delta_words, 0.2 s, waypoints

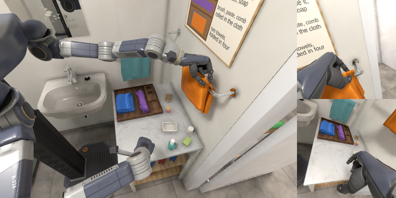R -47 667 267, -16 99 5, 29 0 96, 47, tips 15 4 125, 15 89 125, 7 43 74, -10 40 66, -22 39 59. L 224 359 419, 49 80 -33, -87 45 -20, 0, tips 16 -34 124, 16 -55 125, 7 -45 65, -10 -42 57, -21 -41 52. Base. Camera 850, -1 74 67, 100 1 0

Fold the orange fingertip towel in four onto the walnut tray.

R right 0 close 1t500500500i500500500m500500500r500500499l501500499 L left 1 up 3 tipaway 0 close 1t500494498i501506498m500500500r500500500l501500501 B500500500
